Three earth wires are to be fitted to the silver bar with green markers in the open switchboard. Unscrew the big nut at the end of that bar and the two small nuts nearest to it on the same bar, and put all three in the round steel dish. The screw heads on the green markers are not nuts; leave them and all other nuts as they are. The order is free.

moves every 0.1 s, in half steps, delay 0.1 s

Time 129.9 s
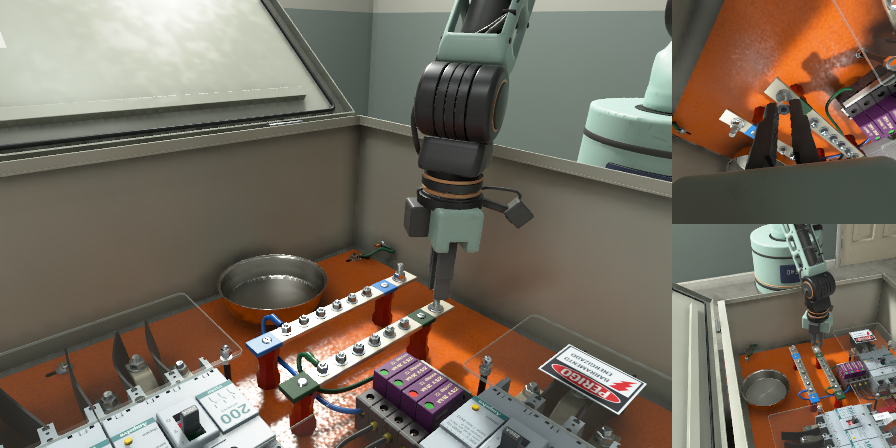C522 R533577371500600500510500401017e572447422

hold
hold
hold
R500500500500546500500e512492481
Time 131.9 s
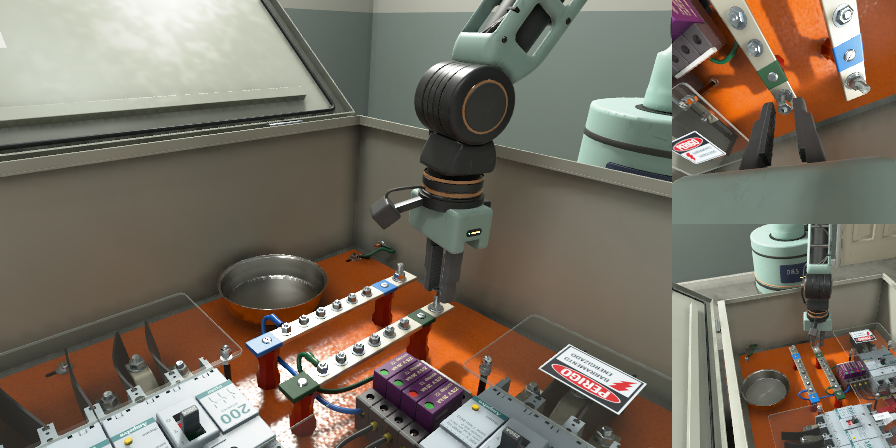C522 R534577371500600500479500598020e591446393

R500498500500652500500
R500498500500652500500
R498498501500646500500
R500500500500614500500
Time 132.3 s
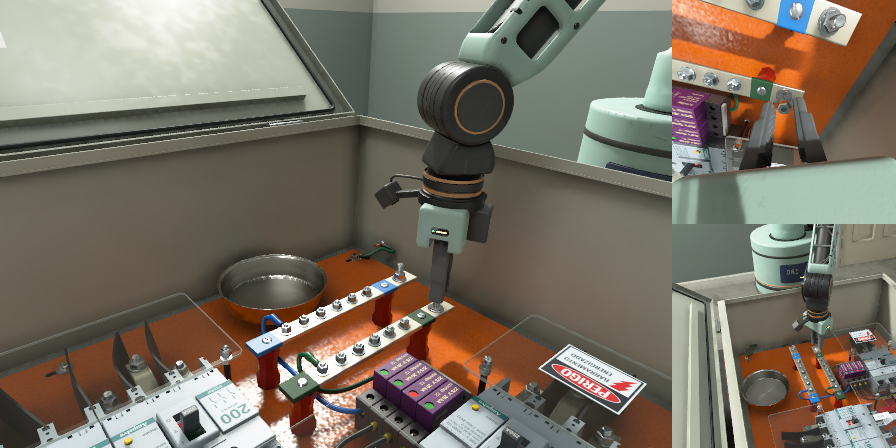C522 R534577371500600500557500582020e597449387

R500498500500576500489
R500498500
R501500502500506500500e506506492
R500500500500456500500e494496506
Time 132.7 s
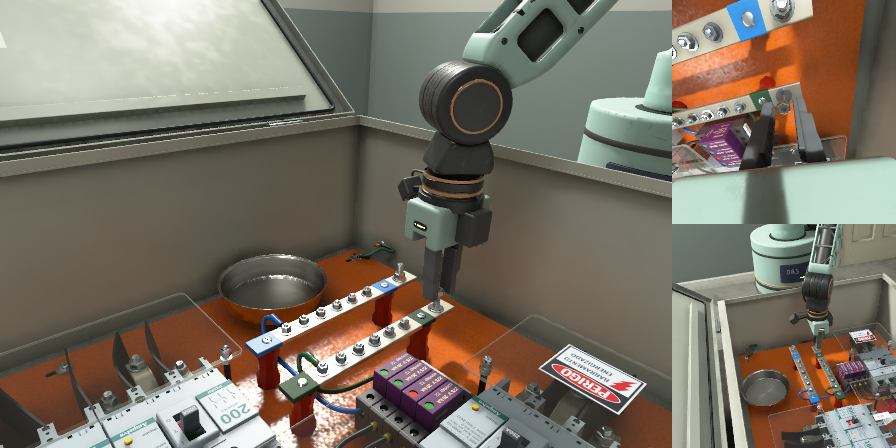C522 R533577371500600500580500560019e599450384

R500500500500408500500
R500500500500372500500
R500500500500356500495
R500500500500350500504
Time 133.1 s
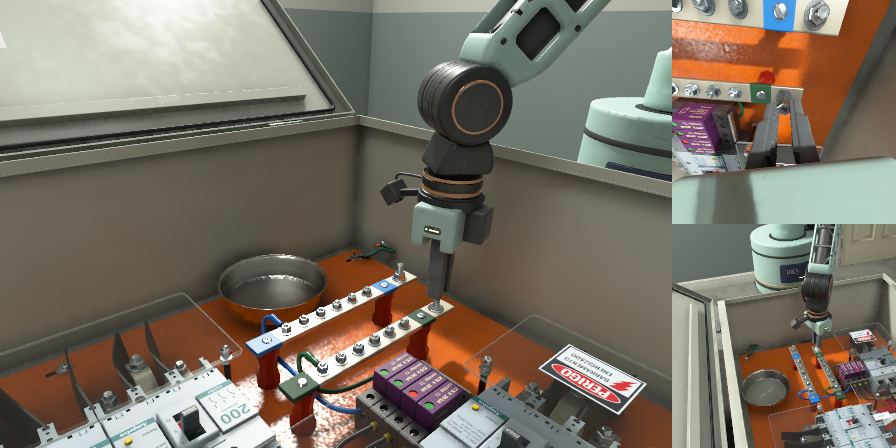C522 R533577371500600500536500593012e596448388

R500500500500348500500
R500500500500348500500
R502500499500348500500
R502500499499348498500
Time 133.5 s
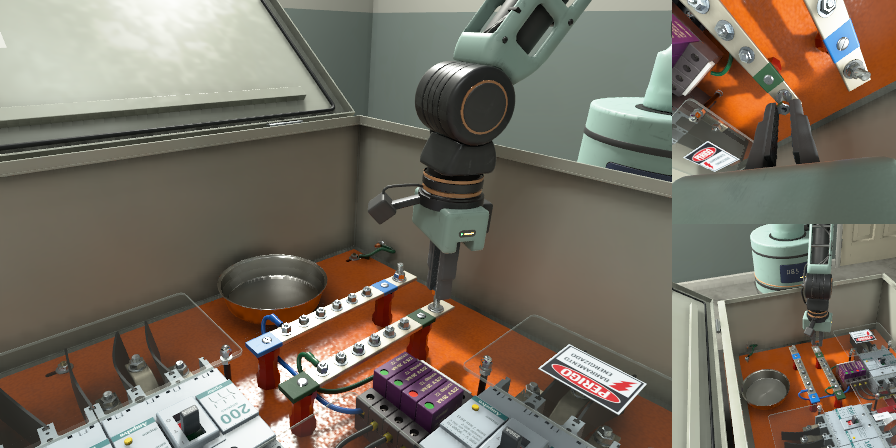C522 R533577371500600500456500590012e590445395

R502500499499348498500
R502498499499348498500
R502498499500350500500e469494545
R502498499500350500500
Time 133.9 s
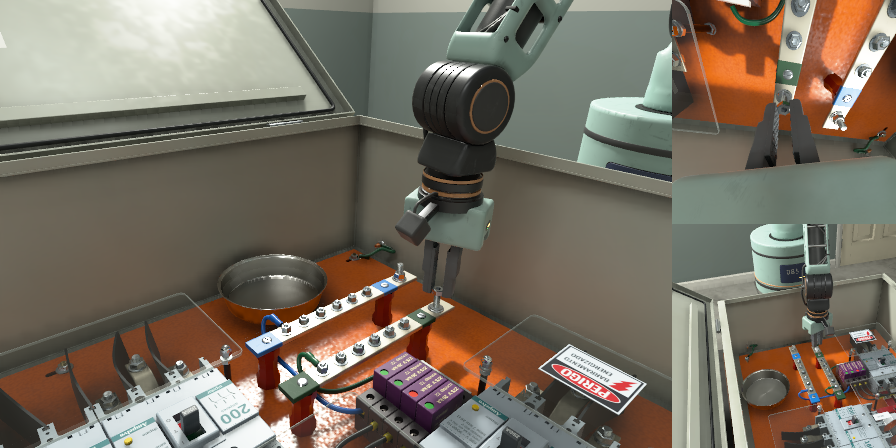C522 R533577371500600500404500529012e584444403

R502498499500350500500
R502498499499348498500
R502498499499348498500
R502496499499348498500
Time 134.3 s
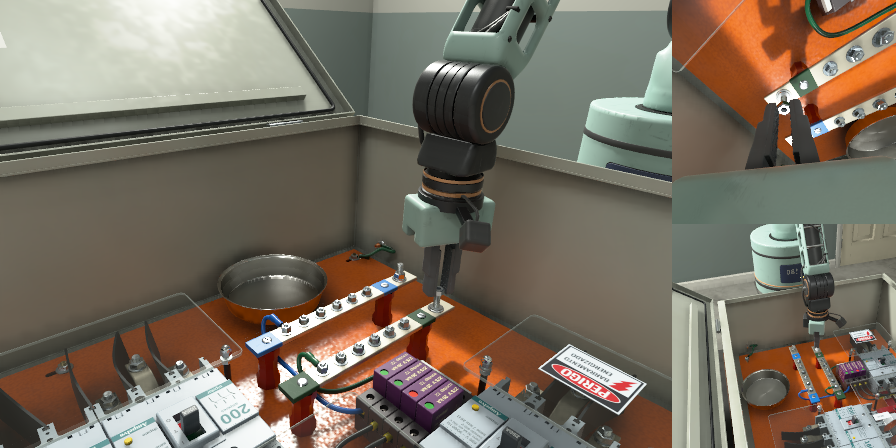C522 R533577371500600500413500450012e579444411

R502496499500348500500
R502496499500348500500e472508546
R502494499500356500500
R502494499499388498500
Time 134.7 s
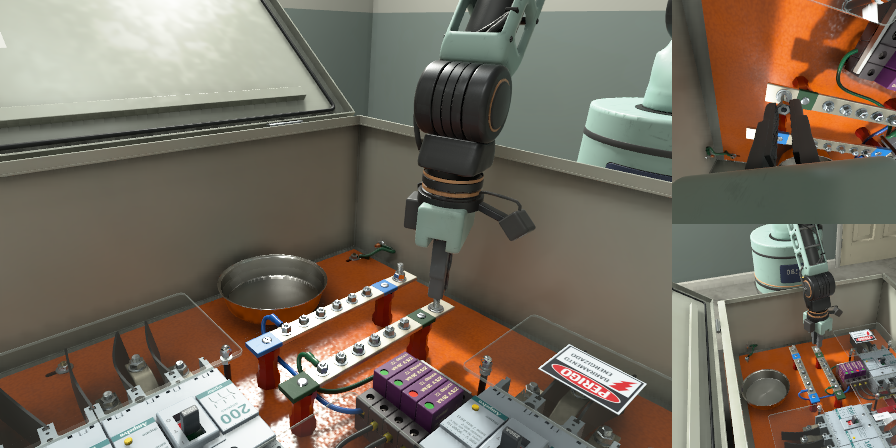C522 R533577371500600500477500403012e574446418

R502494499499426498500
R502494499499462498500
R502494499500482500500
hold
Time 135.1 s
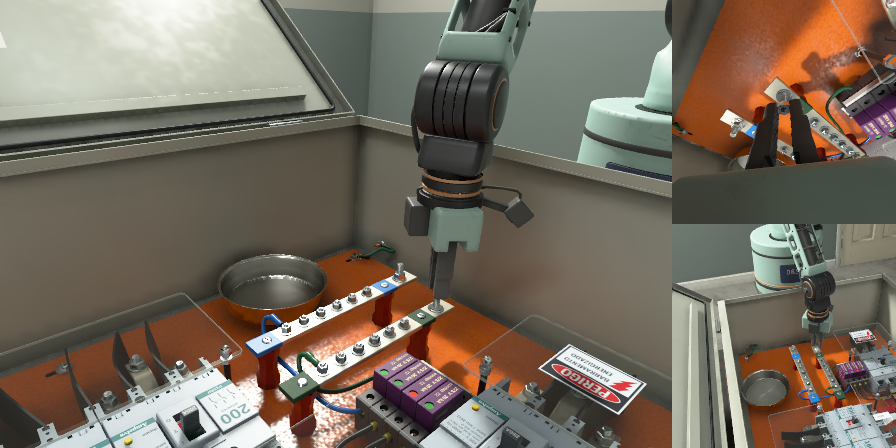C522 R533577371500600500510500400012e572447421

hold
hold
R500498500500500500500
hold
hold
hold
R500498500500500500500
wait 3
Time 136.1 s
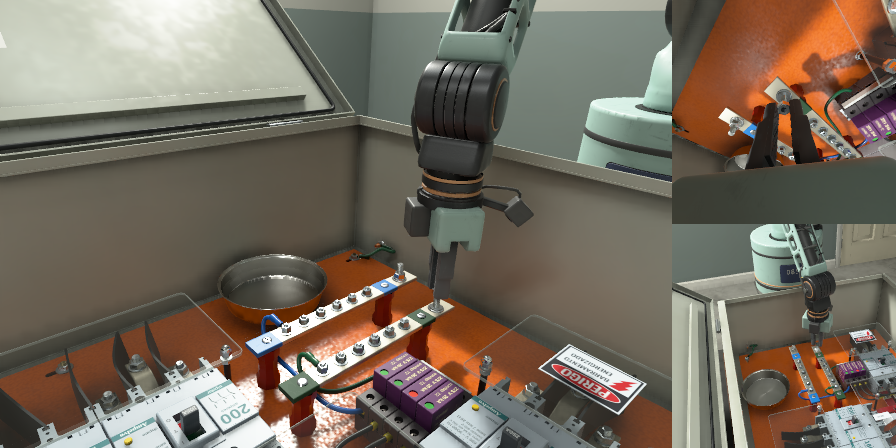C522 R533577371500600501512501401012e572447421

R500498500500500500510
R500498500500500500507
hold
hold
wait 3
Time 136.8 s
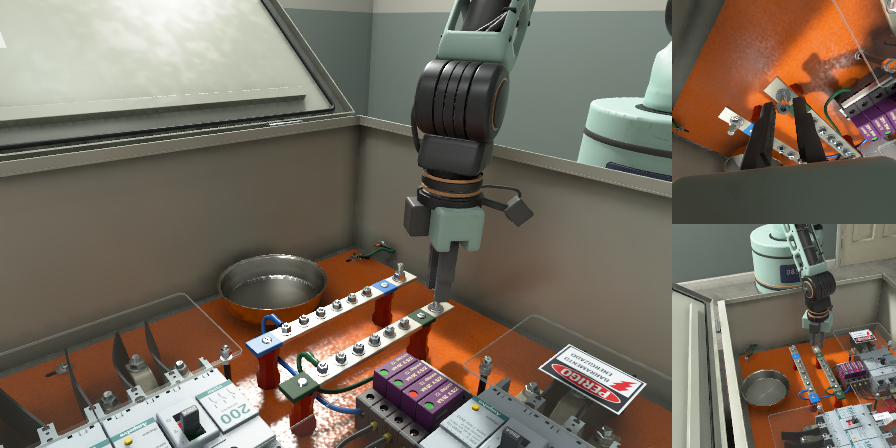C522 R533577371500600501512501401019e572447421

R503500501500530500500
R502498499500576500500
R502496499500618500500
R502496499500640500500
R500496500500648500500
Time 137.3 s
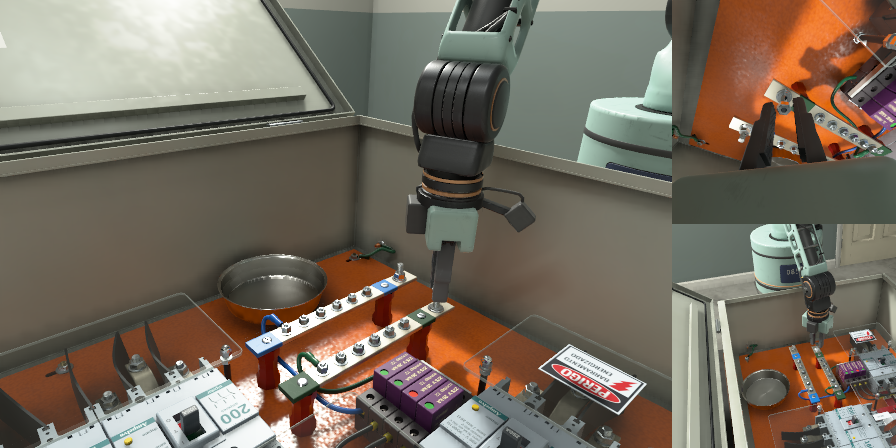C522 R534577371500600500473501404019e575445417

R500498500500650500500
R500500500501652502500
R500500500501652502500
R500500500501652502500
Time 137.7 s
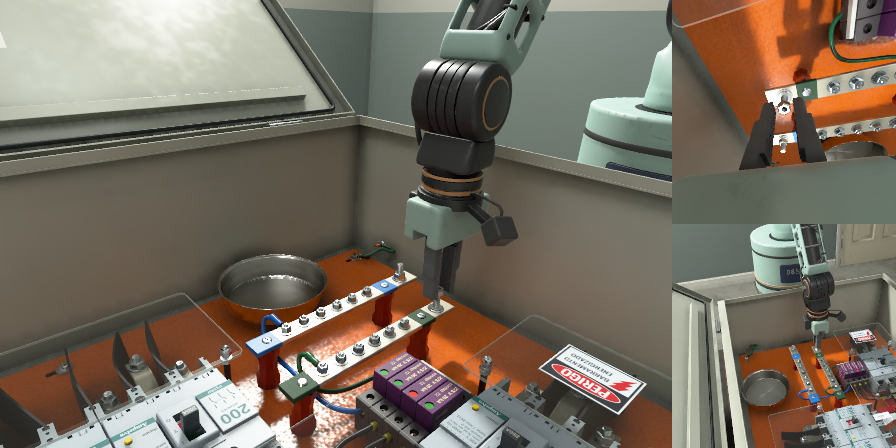C522 R533577371500600500411500454019e580444410

R500498500500652500500
R500498500500652500500
R500498500500652500500e538504446
R500500500500652500500
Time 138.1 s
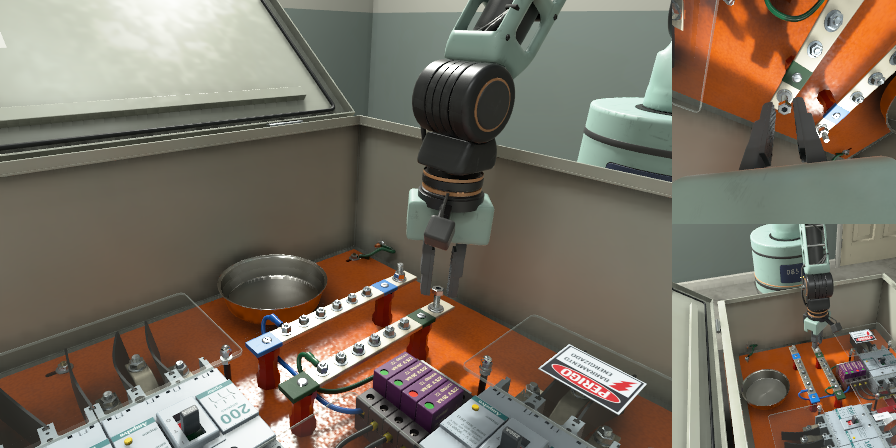C522 R534577371500600500406500534019e585444402

R500500500500652500500
R500500500500652500500
R498500501500652500500
R500500500500652500500
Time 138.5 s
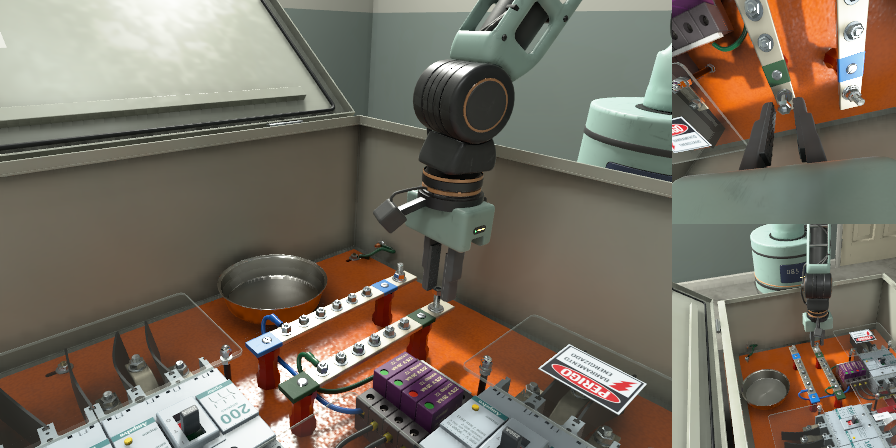C522 R533577371500600500461500592019e591445394

R500500500500652500500
R500498500500652500500
R500500500502652499500
R500500500502628499500
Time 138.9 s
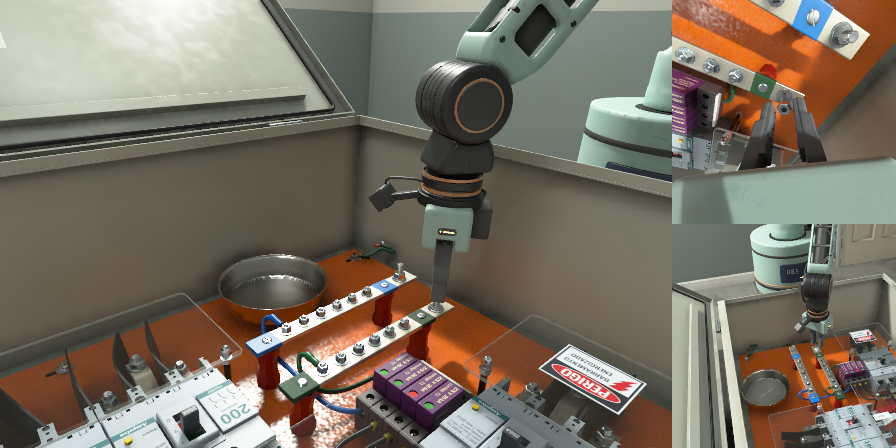C522 R533577371500600499541500591019e596448387

R500500500500590500489
R500498500501550502500
R501500502500520500500
R501500502500476500500
